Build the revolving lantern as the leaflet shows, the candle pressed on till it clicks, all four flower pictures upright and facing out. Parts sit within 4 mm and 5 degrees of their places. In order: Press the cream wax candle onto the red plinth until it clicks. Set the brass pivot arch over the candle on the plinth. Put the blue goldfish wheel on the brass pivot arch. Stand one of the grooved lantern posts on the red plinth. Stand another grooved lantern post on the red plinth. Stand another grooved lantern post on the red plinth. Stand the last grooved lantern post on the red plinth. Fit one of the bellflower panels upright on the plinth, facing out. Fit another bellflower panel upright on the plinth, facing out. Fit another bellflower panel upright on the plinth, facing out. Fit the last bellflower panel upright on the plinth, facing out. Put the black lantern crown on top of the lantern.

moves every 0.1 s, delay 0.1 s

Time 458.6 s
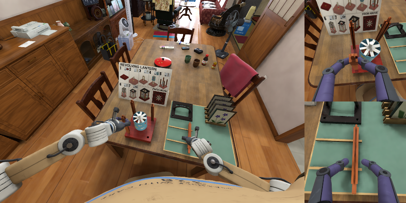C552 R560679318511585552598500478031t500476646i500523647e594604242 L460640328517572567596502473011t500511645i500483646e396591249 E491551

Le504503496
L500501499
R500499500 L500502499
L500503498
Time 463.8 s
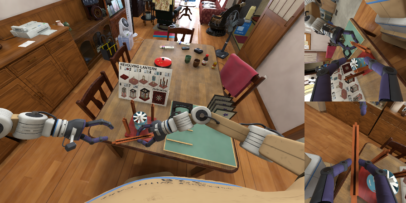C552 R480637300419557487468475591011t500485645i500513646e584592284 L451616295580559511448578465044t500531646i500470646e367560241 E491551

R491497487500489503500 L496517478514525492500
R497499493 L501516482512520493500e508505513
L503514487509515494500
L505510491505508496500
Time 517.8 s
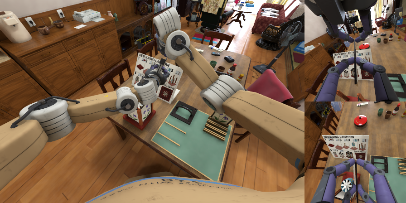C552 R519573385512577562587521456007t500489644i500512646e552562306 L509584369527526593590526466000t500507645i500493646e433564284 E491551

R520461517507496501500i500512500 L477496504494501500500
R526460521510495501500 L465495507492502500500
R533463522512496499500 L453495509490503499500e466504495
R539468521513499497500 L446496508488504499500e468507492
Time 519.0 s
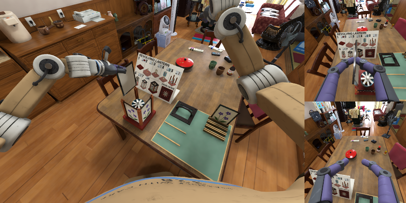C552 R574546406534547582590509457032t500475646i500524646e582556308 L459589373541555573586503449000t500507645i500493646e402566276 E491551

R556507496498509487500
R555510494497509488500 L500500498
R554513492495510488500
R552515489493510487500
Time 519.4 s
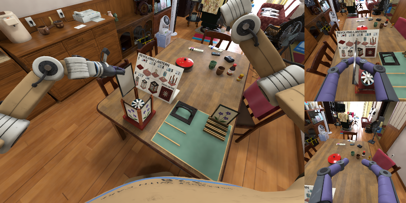C552 R598551404553542573583491445032t500475646i500524646e594555305 L459591373541555573586503449000t500507645i500493646e402567276 E491551

R548518486491510488500
R547521484490510489500
R547524482488510489500
R544526480486510490500
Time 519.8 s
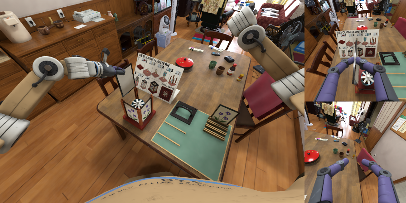C552 R620561398570541558571468437032t500475646i500524646e602554302 L459591373541555573586503449000t500507645i500493646e402567276 E491551

R540529477485510491500
R537532475483510492500
R534533474482509493500
R531534472481508495500
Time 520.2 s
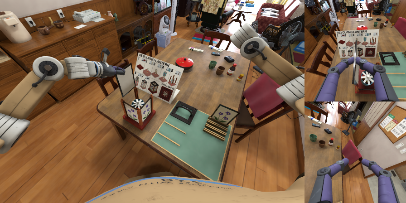C552 R637575388582543537556445439032t500475646i500524646e604556300 L459591373541555573586503449000t500507645i500493646e402567276 E491551

R527536470479508496500
R523538468477507497500
R518538467476507499500
R515538465475506501500 Lt500474484i500541468
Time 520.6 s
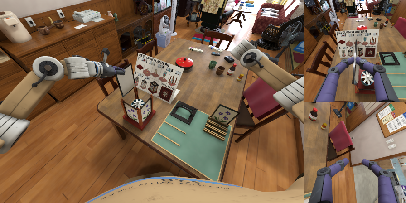C552 R648592375587547513547424455032t500475646i500524646e603560299 L459591373541555573586503449000t500507645i500493646e402567276 E491551

R510539464474504504500
R506539462473503506500
R501539461471502508500
R496538460469501510500
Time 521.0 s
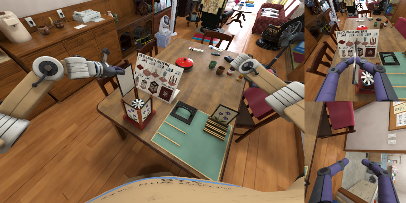C552 R652610360584553488552416486032t500475646i500524646e599564299 L459591373541555573586503449000t500507645i500493646e402567276 E491551

R491534459468498513500e484501507
R486530458467496516500
R483524458467493519500
R479519459467491522500
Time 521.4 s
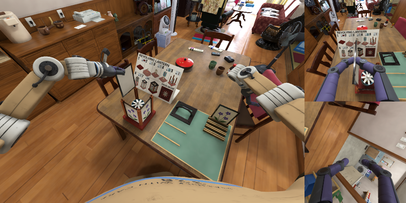C552 R647625343573558466568432529032t500475646i500524646e596567299 L459591373541555573586503449000t500507645i500493646e402567276 E491551

R478513461469488524500e502508495
R476510464470486525500e500508496
R478506468473486524500e498507497
R482504474478487521500e496498503
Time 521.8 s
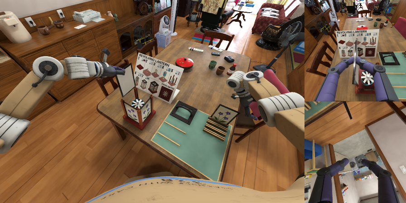C552 R638631329561563452573477564032t500475646i500524646e597572296 L459591373541555573586503449000t500507645i500493646e402567276 E491551

R486502481485490515500e495491508
R491499488491494509500e496489509
R495497492e498492506
R497497496499500502500
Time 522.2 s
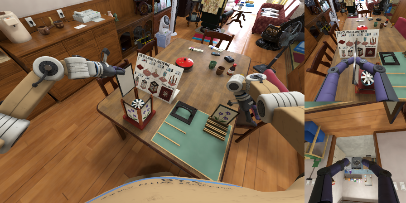C552 R634632324557564449567499574032t500475646i500524646e596569299 L459591373541555573586503449000t500507645i500493646e402567276 E491551

R498497497
hold
hold
hold
hold
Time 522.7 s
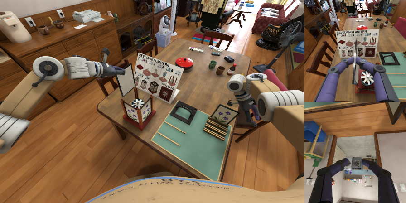C552 R634632324556565449568500574032t500475646i500524646e596569299 L459591373541555573586503449000t500507645i500493646e402567276 E491551

R499496497
R498496496
R498496496
hold
hold
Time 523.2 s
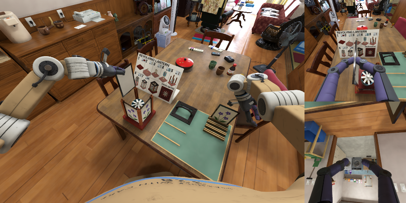C552 R634632323556565449567500574032t500475646i500524646e596568299 L459591373541555573586503449000t500507645i500493646e402567276 E491551

hold
L499500498500499501500
L499502498501497502500
L500503498502496503500
L500504498
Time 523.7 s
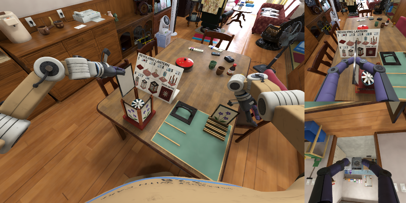C552 R634632323556565449568500574032t500475646i500524646e596568299 L459592373538556574587505452000t500507645i500493646e402568276 E491551

L499504498
L499504498
L499504498
L499505498
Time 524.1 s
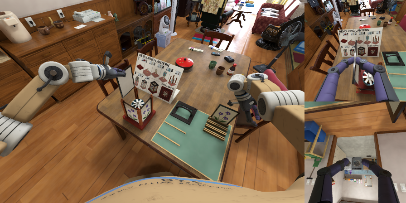C552 R634632323556565449568500574032t500475646i500524646e596568299 L459594373536555575588506453000t500507645i500493646e402569275 E491551

L499504498
L499503499
L499503499
L499503498
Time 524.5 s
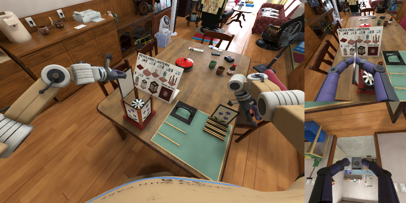C552 R634632323556565449568500574032t500475646i500524646e596568299 L459596374536555575588506453000t500507645i500493646e403570275 E491551

L499503498
L499503498t500475485i500542467
L499502498
hold
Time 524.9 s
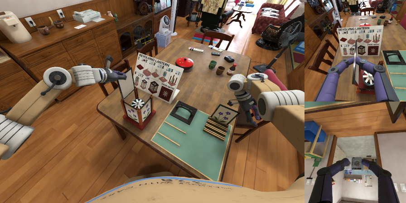C552 R634632323556565449568500574032t500475646i500524646e596568299 L459598373536555575588506453000t500507645i500493646e403571274 E491551

L499499498
hold
hold
L499503499
L499509499
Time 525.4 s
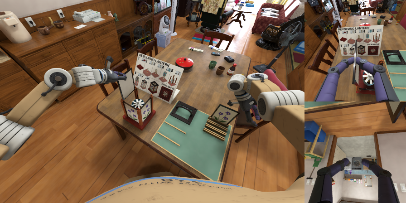C552 R634632323556565449568500574032t500475646i500524646e596568299 L459599373536555575588506453000t500507645i500493646e403571274 E491551

L499519498
L499528498
L500534498
L499537498e507510496
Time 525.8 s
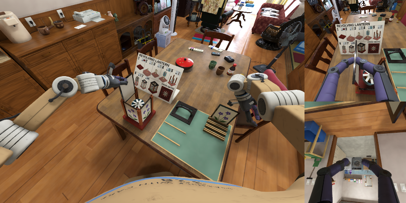C552 R634632323556565449568500574032t500475646i500524646e596568299 L459611374536556575588506453000t500507645i500493646e405576272 E491551

L499538498
L498539498
L499537498
L499536498
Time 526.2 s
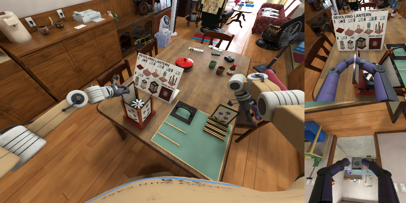C552 R634632323556565449568500574032t500475646i500524646e596568299 L459628374536555575588506453000t500507645i500493646e409580270 E491551

L499531498
L499525497
L499516498
L499510498
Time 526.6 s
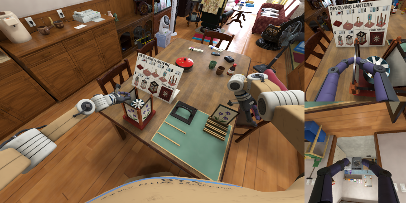C552 R634632323556565449568500574032t500475646i500524646e596568299 L459639373536555575588506453000t500507645i500493646e414583270 E491551

L499505498
L499503498
hold
hold
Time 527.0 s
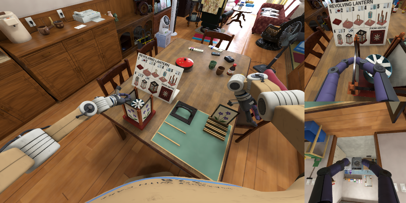C552 R634632323556565449568500574032t500475646i500524646e596568299 L459641374536555575588506453000t500507645i500493646e416583270 E491551

Lt500481489i500534477
L499498497t500493497i500513494
L499494495t500501500i500499500
L498490493500502499500t500503500i500497500
L499482491500505499500t500504500i500496500
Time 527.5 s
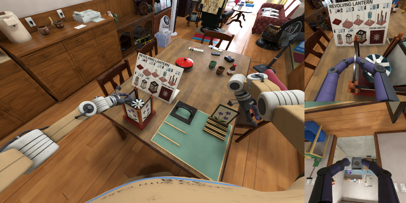C552 R634632323556565449568500574032t500475646i500524646e596568299 L458640372537555575588506452002t500509645i500491647e413584269 E491551

L502474487499509499500t500508500i500492499e480490501
L507468483499514499500t500506501e477484504
L513466480499520498500i500496500
L521468478498524497500
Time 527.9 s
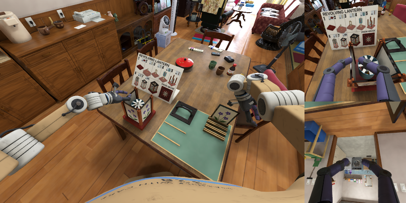C552 R634632323556565448568500574032t500475646i500524646e596568299 L462628366551555566577504436016t500516646i500484646e404579269 E491551

L526471478498526497500
L526478480498524498500
L522485483498520499500
L516490487499514499500
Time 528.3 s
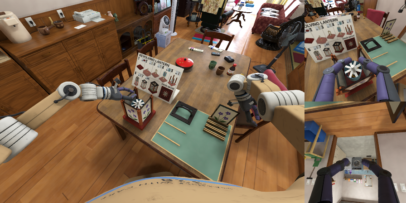C552 R634632323556565449568500574032t500475646i500524646e596568299 L473619358571555544552501415016t500517646i500484647e405571275 E491551

L509494491499509499500
L504497494
hold
hold
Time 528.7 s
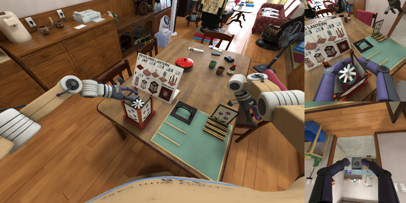C552 R634632323556565449568500574032t500475646i500524646e596568299 L476618356575555538545500411016t500517646i500484647e407569277 E491551

L499498498
B501500501
B506498511
B515495528
B523493543
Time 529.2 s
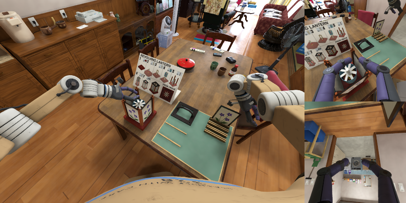C552 R634632324556565449568500574032t500475646i500524646e596568301 L476618357575555538545500411016t500517646i500484647e407569279 E491551

B526492549
B524493545
B516495530
hold
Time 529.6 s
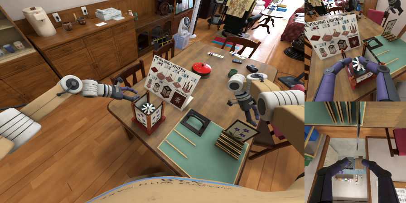C552 R634632323556565448568500574032t500475646i500524646e596568297 L476619355575555537545499411016t500517646i500484647e406569275 E491551

hold
hold
hold
hold
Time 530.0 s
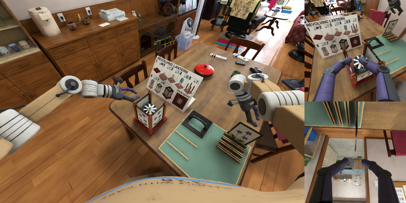C552 R634632323556565449568500574032t500475646i500524646e596568299 L476618356575555538545500411016t500517646i500484647e406569278 E491551

hold
hold
hold
R497510497t500506500i500496501e496502501
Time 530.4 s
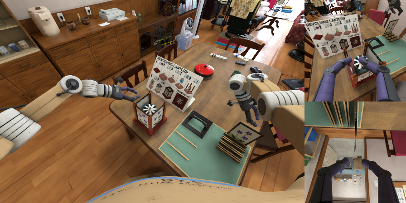C552 R634632323556565449568500574032t500475646i500524646e596568299 L476618356575555538545500411016t500517646i500484647e407569277 E491551

R497523498e492506500
R500529496t500506499i500496500
R503528494t500506500i500494500
R505523492t500505500i500494500
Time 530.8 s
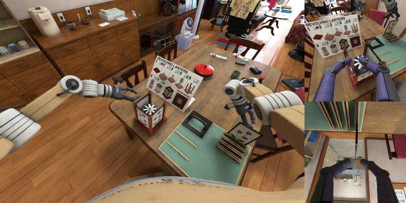C552 R634644322556564448568500573020t500483646i500519647e593572298 L476618356575555538545500411016t500517646i500484647e407569277 E491551

R505514493t500505500i500495500
R502507495t500505500i500494500 L499498498
R500501497t500505500i500494500
Rt500505500i500494500
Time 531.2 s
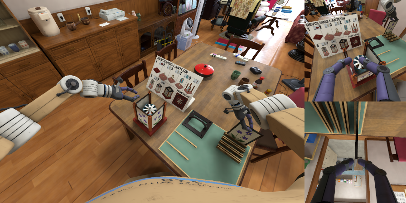C552 R636649321556565448568500574006t500490646i500512647e592574297 L476618356575555538545500411016t500517646i500484647e407569277 E491551

R499497497t500505500i500494500
Rt500504500i500494500
Rt500510495i500483492
Rt500521487i500469479
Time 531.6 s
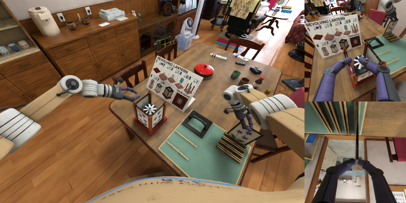C552 R636648321556565449567500574000t500493647i500509648e593574297 L476618356575555538545500411016t500517646i500484647e407569277 E491551

Rt500529480i500459468
Rt500528481i500461470
Rt500528482i500460470
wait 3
R498491497e502501499
R498484498500499500500e506500497
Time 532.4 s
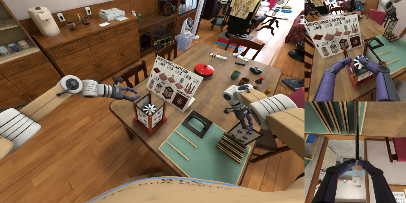C552 R636648321556565449567500574000t500494645i500508646e593574297 L476618356575555538545500411016t500517646i500484647e407569277 E491551

R501475503501497501500e510494499
R505467509503493503500e511488503
R509461519505488504500
R511459527507484506500
